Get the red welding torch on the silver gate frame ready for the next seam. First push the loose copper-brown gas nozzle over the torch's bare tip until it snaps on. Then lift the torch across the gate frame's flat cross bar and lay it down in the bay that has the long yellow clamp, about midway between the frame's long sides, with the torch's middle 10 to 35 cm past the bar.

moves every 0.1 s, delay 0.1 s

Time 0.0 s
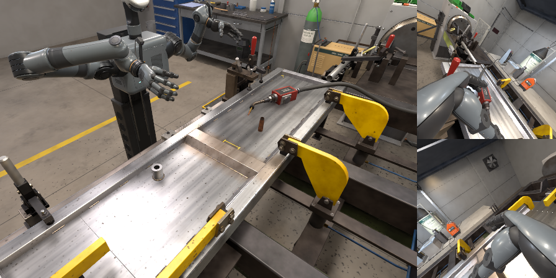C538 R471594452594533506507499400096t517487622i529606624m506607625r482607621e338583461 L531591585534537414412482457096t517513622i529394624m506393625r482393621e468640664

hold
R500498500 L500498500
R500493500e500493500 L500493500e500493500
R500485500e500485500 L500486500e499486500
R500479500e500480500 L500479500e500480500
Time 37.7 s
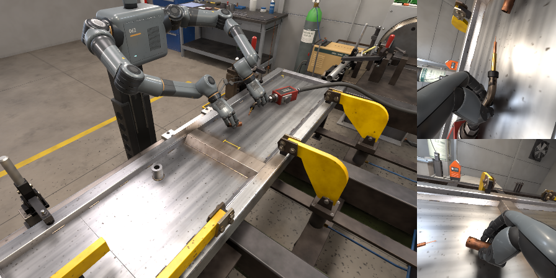C538 R533661487538591513544495411012t517531623i525559624m506561625r486543556e427594460 L572665539538588528454493588002t517465623i524448624m506444624r486442620e521579623

R510499500501482500500e498490494
R511499501502482501500
R511498501502482501500
R511499501502482501500
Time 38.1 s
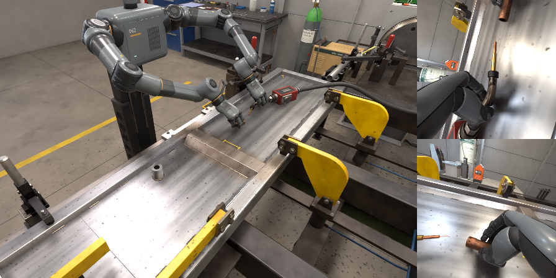C538 R538661488532591525567497426012t517531623i525559624m506561625r486543556e427591458 L572665539538588528454493588002t517465623i524448624m506444624r486442620e521579623

R510499501501483500500
R511498502501483500500
R510499502502482501500e511486504
R510498501502483501500e512482505
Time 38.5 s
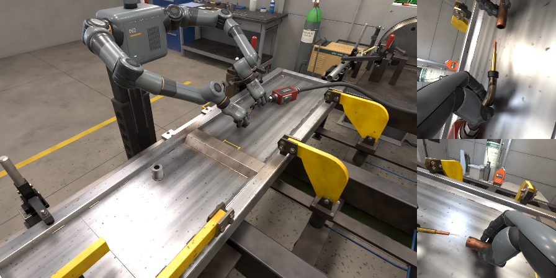C538 R543661489522591535586499448012t517531623i525559624m506561625r486543556e430586459 L572665539538588528454493588002t517465623i524448624m506444624r486442620e521579623

R509498501501485500500e514483507
R507498501501488500500
R505498500501492500500
R502499500500496500500
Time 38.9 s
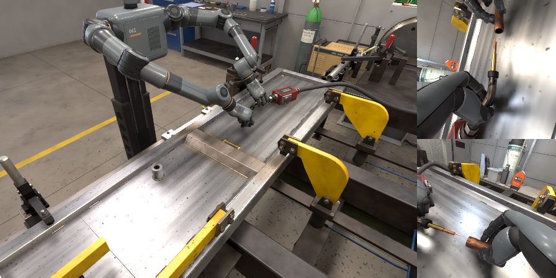C538 R546661490516591539592500462012t517531623i525559624m506561625r486543556e435580462 L572665539538588528454493588002t517464623i524448624m506444624r486442620e521579623

R500499500
hold
R499499500500500500500
R499499500
hold
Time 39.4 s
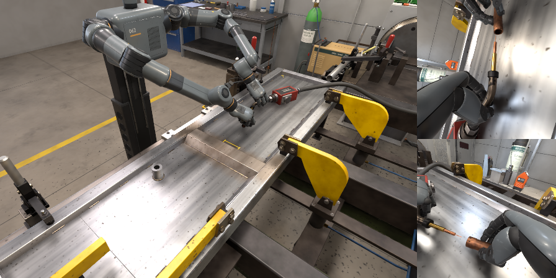C538 R547661490516591539593500463012t517531623i525559624m506561625r486543556e436579463 L572665539538588528454493588002t517464623i524448624m506444624r486442620e521579623

hold
R499499501502499499500
R499498502503499498500
R499498503506499497500
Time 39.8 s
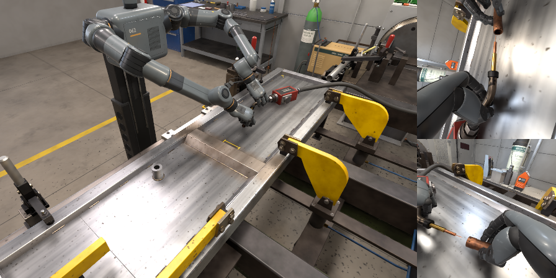C538 R547661491517589542593500464012t517531623i525559624m506561625r486543556e435580462 L572665539538588528454493588002t517464623i524448624m506444624r486442620e521579623

R500498505508499496500
R502499508507499496500
R503499511505499498500
R505498515503500499500
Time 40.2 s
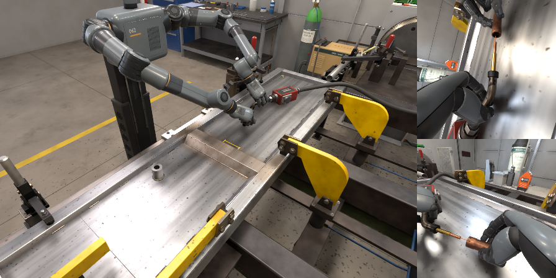C538 R548661494519584550594499465012t517531623i525559624m506561625r486543556e435583463 L572665539538588528454492588002t517465623i524448624m506444624r486442620e521579623

R506499518501500499500
R506499519
R506498518
R506499518
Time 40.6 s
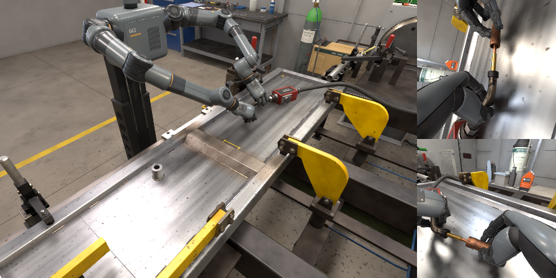C538 R551660501520584551594499465012t517531623i525559624m506561625r486543556e437586466 L572665539538588528454493588002t517464623i524448624m506444624r486442620e521579623

R506499518
R504500515
R503499511
R501499506 Lt501484495r500504498
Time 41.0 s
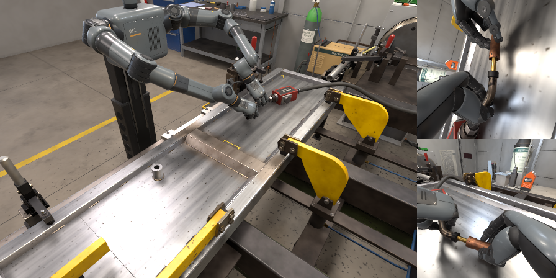C538 R554661508520584551594499465012t516531623i525559624m506561625r486543556e439588469 L572665539538588528454493588002t517465623i524448624m506444624r486442620e521579623

Rm500489495
R499499502
hold
Rt502514496i500495498m500492496
R499499501t501505499i500498500m500497499
R498498500t500499500i500501500m500501500
Rt500499500i500501500m500501500
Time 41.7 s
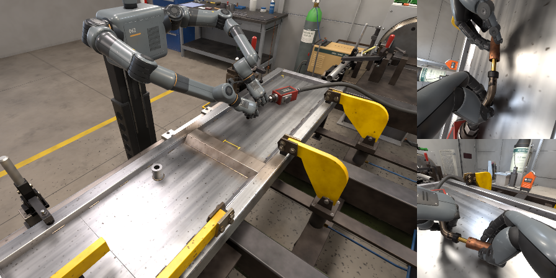C538 R554660508520584551594499465014t516530624i525560625m506562625r486543556e439588469 L572665539538588528454493588002t517465623i524448624m506444624r486441620e521579623

Rt500498500i500502500m500502500
Rt500498500i500503500m500502500
Rt500495500i501506500m500506500r500499502
Rt500490500i501512500m500511499r500499505
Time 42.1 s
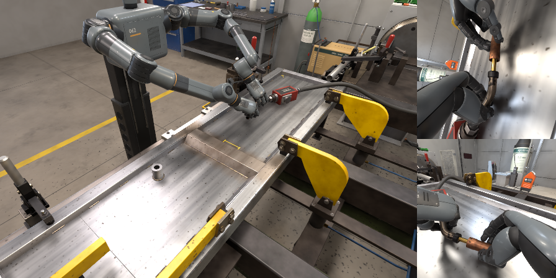C538 R554660508520584551594499465018t516528624i525562624m506564625r486543556e439588469 L572665539538588528454493588002t517465623i524448624m506444624r486441620e521579623

Rt501492500r500498506
R499500500501500500500r500498506
R498500499502501499500i500503500r500499505
R498501499504501498500r500500504
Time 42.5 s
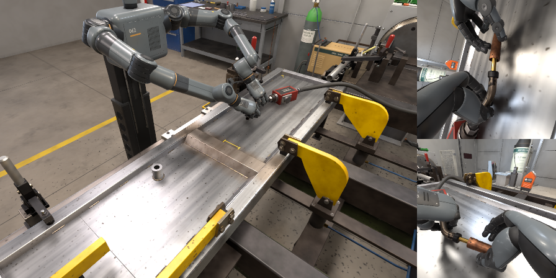C538 R554660508520583552594499465037t517520624i526573624m506574624r487540563e439589469 L572665539538588528454493588002t517465623i524448624m506444624r486441620e521579623

R497502497507500498500
R497502497508500498500
R498502497507501498500
R498501499505501498500
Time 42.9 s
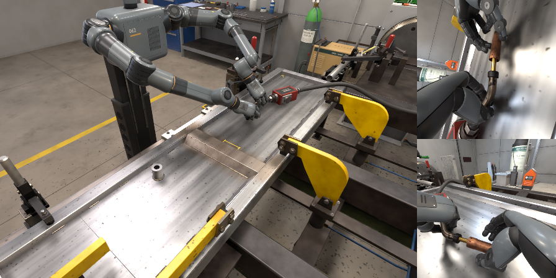C538 R553661508523577559593500464038t517519624i526574624m506575624r487540566e437592468 L572665539538588528454493588002t517465623i524448624m506444624r486441620e521579623

R498500499504500499500
R498500500502500499500
hold
Rm500499500 Lt501483494r500503499
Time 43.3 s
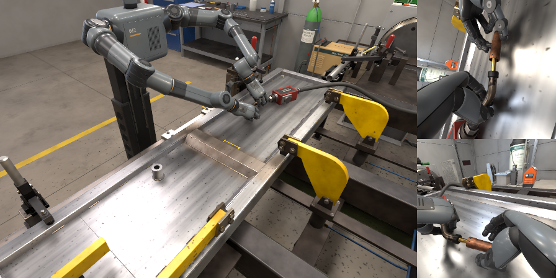C538 R553662507524574562593500464039t517519624i526574624m506575624r487540566e436593468 L572665539538588528454493588002t517465623i524448624m506443624r486441620e521579623

hold
Rt500503500i500498500m500498500
R500502500499500500500t500505500i500496500m500496500
R501504501498500501500t500505500m500496500
Rt500505500i500496500m500496500
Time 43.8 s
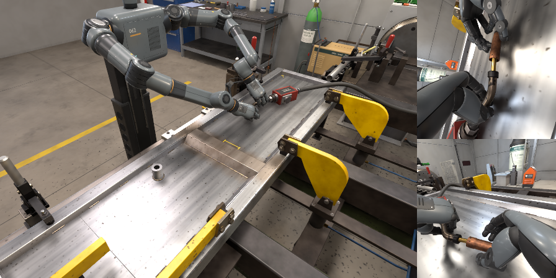C538 R553663508524575561593500464031t517523624i526571624m506571624r487540566e437593469 L572665539538588528454493588002t517464623i524448624m506443624r486441620e521579623

Rt500504500i500496500m500496500
R499499500t500504500i500496500m500496500
Rt500504500i500496500m500496500
Rt500504500i500496500m500496500
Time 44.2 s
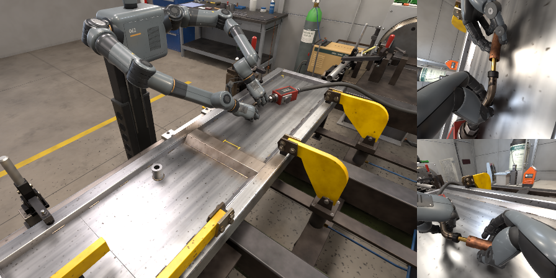C538 R553663508524576561593500464023t517527624i525567624m506567624r487540566e437593469 L572665539538588528454493588002t517464623i524448624m506443624r486441620e521579623

Rt500504500i500496500m500496500
Rt500499500i500496500m500496500
Rt500499500i500501500m500496500
Ri500501500m500495500
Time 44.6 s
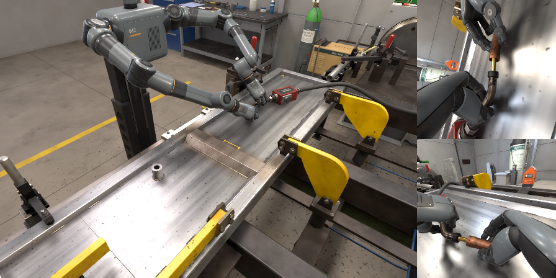C538 R553663508524576561593500464018t517528624i525564625m506562624r487540566e437593469 L572665539538588528454493588002t517464623i524448624m506443624r486441620e521579623

Rt501509498i500497499m500499499
Rt501516496i499492498m500497498r500500497
Rm500497498
Rt501515495i499492498m500494497r500500497 Lt503480492i500504498m500512493
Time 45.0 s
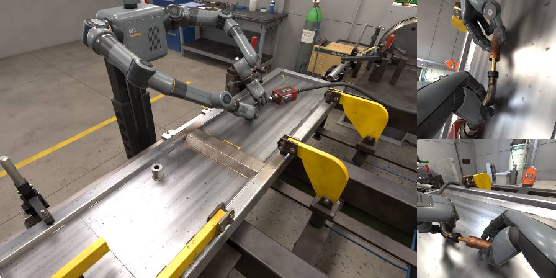C538 R553663508524576561593500464015t517531623i525563625m506562624r487540565e437593469 L572665539538588528454493588002t517464623i524448624m506443624r486441620e521579623

R499497501498500500500t503521493i499489497m500490496r500500497 Lt504473488i499508496m500514492r500504498
R499495502497500501500t503522492i499488496m500490495r500500497 Lt504472487r500505498
R500495504498500501500t503523492i499487496m500489495r500500497 Lm500515492
R501497507r500500497
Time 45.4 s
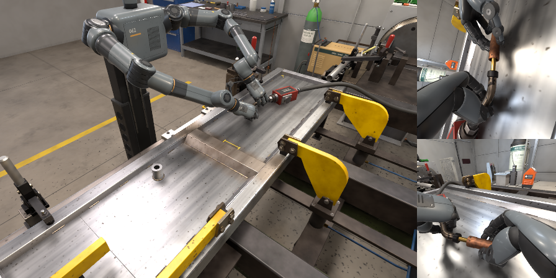C538 R554662508523577559593500464013t516532623i525563625m506560624r487541561e438592469 L572665539538588528454493588000t517463623i524449623m506443624r486441620e521579623

R502499509t505524491i499486495
R502500510t506527489i499485495m500489495r500501498e505499506
R502499511t507529488i499485495m500488495r500501498
R502499511
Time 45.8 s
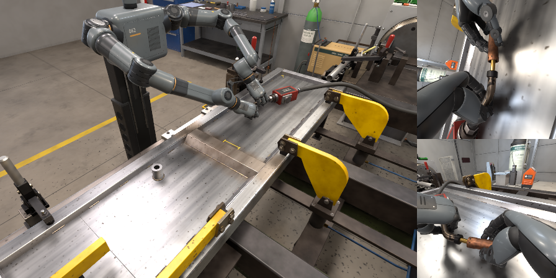C538 R555662510523578558593500463012t515532623i525562624m506560623r487541558e439592471 L572666540539588528454492588000t517463622i524449623m506444624r486441620e521579623

R502499512r500501499 L497496496
R503498513m500488494 L496495494
R503498514 L495495492
R503498516 L495494491i500505499
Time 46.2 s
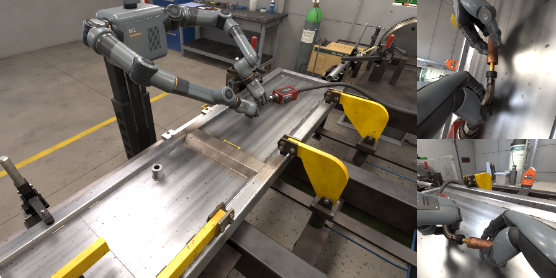C538 R556661512523578558593500463012t514533623i525562624m506560624r487542557e440592472 L572666540538588528453492588000t516461622i524451622m506449622r486441620e521579623

R502499516 L496493491i499510495m500505498r500502500
R502499518 L495492490
R502499519t509528488i499484494r500501499 L495491489
R502499519t506528488 L496491488r500503499
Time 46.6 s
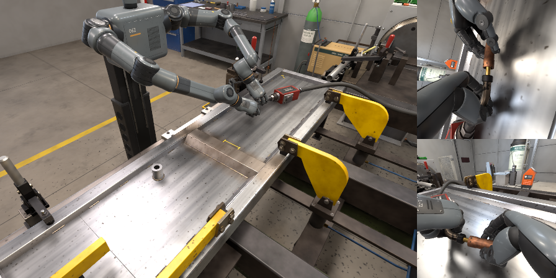C538 R557661514523578558593500462011t514533623i525563625m506560624r487542557e441593474 L571666540538588528453492588000t515461622i524452622m506450622r486441621e521579623

R501500516 Lt505474488r500503499
Lr500503499
hold
hold
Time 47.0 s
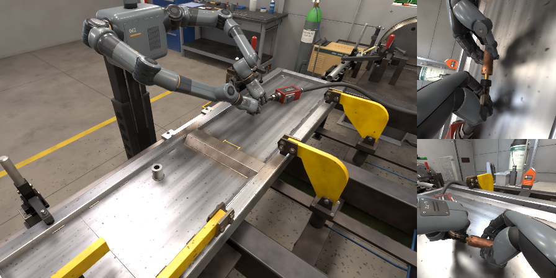C538 R558660516524578558593500462011t514534622i525564625m506560624r486543556e441593474 L571666540538588529452492588000t516462622i524452621m506451622r486442620e521579622

R500500512t507529488m500487494 Lt505472487i499510495r500503499
R501500515t507530487i498482494 L495492489t505471486m500504498
R502500517m500486493
R502500517t508530486 L495492488
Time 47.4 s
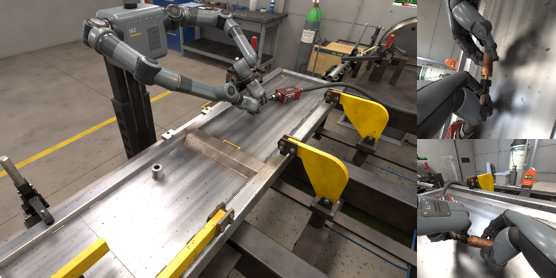C538 R559660517524578558593500462011t513534622i525564625m506560624r486543556e442593476 L571666539538588529452492587000t516462622i524452622m506451622r486442620e522579622

R501500516
R501500517 L494492488
hold
L494492488
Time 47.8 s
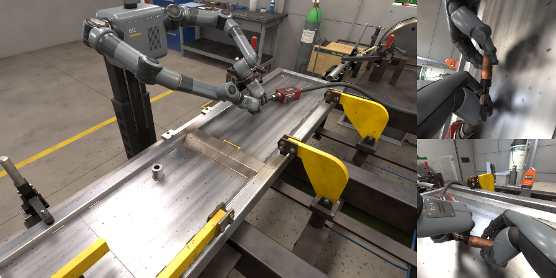C538 R559660518524578558592500462011t513534622i525564625m506559623r486543556e443593477 L572666539538588529452492587000t516462622i524452622m506451622r486442620e522579622

hold
R500499515
hold
R500499516
R501500517 L494493488
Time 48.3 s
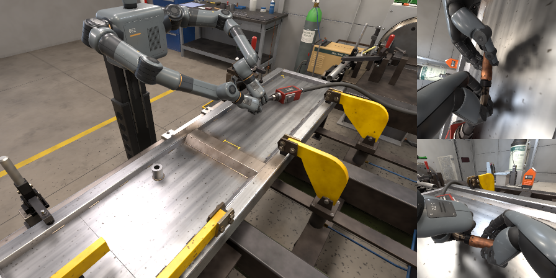C538 R560660519524578557592500462010t512534622i525564625m506559623r486543556e443593477 L572665539538588529452492587000t516462622i524452622m506451622r486442620e522579622

hold
R500500515
R496499509 L492493489
R491499501 L490493489
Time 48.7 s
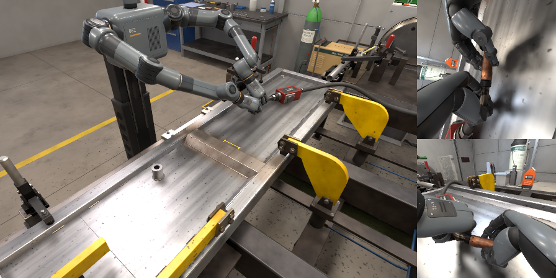C538 R559660519523578558593500462010t513535622i525564625m506559623r486543556e443593477 L571665539538588529452492587000t516462622i524452622m506451622r486442620e522579622

R486499494 L485493483
R482499487t507530487i498481493 L480493476
R479499482 L476493471t505471486i499512494m500504497r500504499
R478499481 L475492469
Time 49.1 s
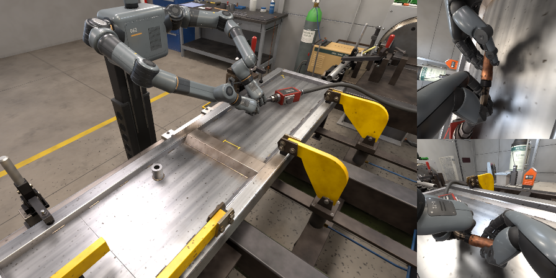C538 R553661512523578558593500463011t514535622i525565625m506559623r486543556e437594470 L566666533538588528452492588000t516461622i524452622m506451622r486441621e522581619

R478499481e485495481 L474493470
R478499482e486493482 L474492472
R478499483 L473492473
R479499483 L473493474
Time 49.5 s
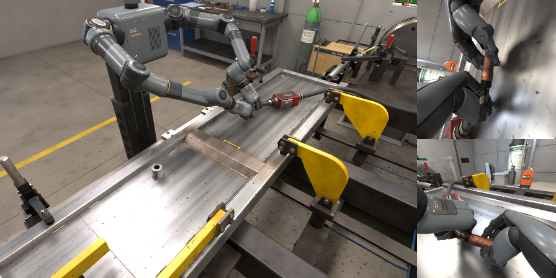C538 R547661505524578558593500463011t515535622i525565625m506559623r486543556e430593462 L560666525538588528452492588000t515460621i524452622m506450622r486439622e524583613

R479499482 L473493474
R479499482t504530487i498480493m500488494 L472492474
R478499482 L472492473
R479498483 L473492474
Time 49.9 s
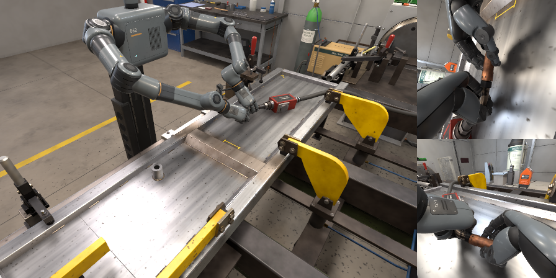C538 R540661496524578558593500463011t514535622i525565625m506559623r486543556e423591456 L553666516538588528452492587000t515460621i524452622m506450622r486439622e524586606

R483498487 L477492478
R487499491 L481492483
R490499493 L485493489
R492499493
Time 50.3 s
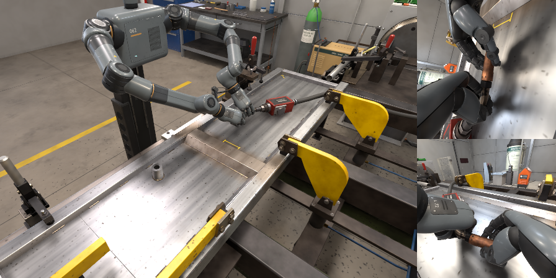C538 R536660491523578559593500463011t514535622i525565625m506559623r486543556e419590453 L549666511538588528452492588000t515460621i524451622m506450622r486439622e524587602

R493499492
R493499492
hold
R494499494
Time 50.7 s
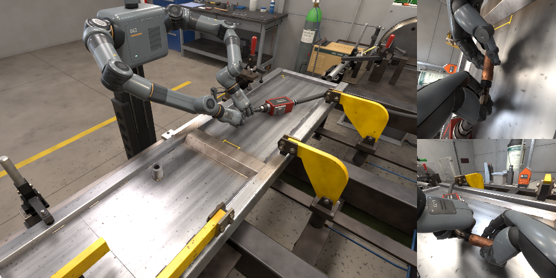C538 R535661490523577559593500464011t514535623i525565625m506559623r486543556e419589452 L549665510538588528453492588000t515459621i524451622m506450622r486438622e524588601

hold
Rt503529486
Rt502523491i499484495m500491496 Lt504479491i499511495m500505498r500506498
Rt500508498i500495499m500497499 Lt501493497i500504498m500502499r500502499
Rt500499500i500501500m500501500 Lt500501500i500499500m500499500r500499500
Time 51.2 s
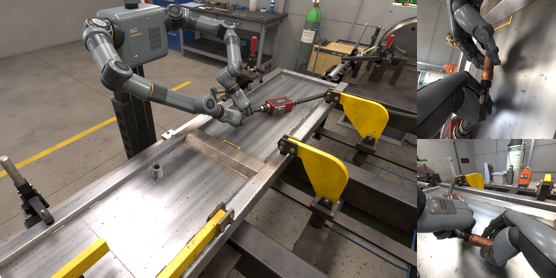C538 R535660490523577559593500464012t514534623i525566625m506560624r486543556e419588452 L549665510538588528453492588000t516460622i524450623m506449623r486438622e524588601

Rt500499500i500501500 Lt500501500i500499500m500499500r500499500
Rt500498500i500501500m500502500 Lt500501500i500499500m500498500r500499500
Rt500498500i500502500m500502500 Lt500501500i500499500m500499499r500498500
Rt501493500i500505500m500506500r500499502 Lt500503499i500495500m500494499r500495500
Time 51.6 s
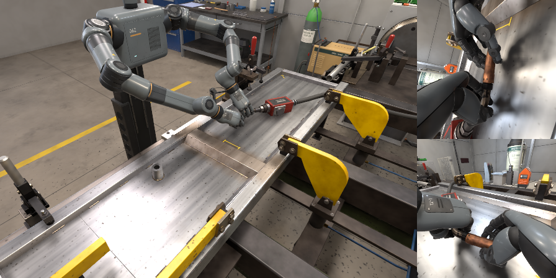C538 R534661489523578559593500464017t514532623i525568626m506562624r486543556e419588452 L548665510538588528453493588004t516465623i524445624m506444624r486436622e524587601

Rt501488500i501509499m500512499r500499505 Lt500511500i501486500m500489499r499491499
R499499501t502488500i501507499m500514499r500499505 L497497499t501517500i502480500m500483499r499491499
Ri500503499m500512499r500499505 L498498501t501518500i502479500m500484500r499493499
Rm500504501r500499505 Lt501507500i501489500m500491501r500497500
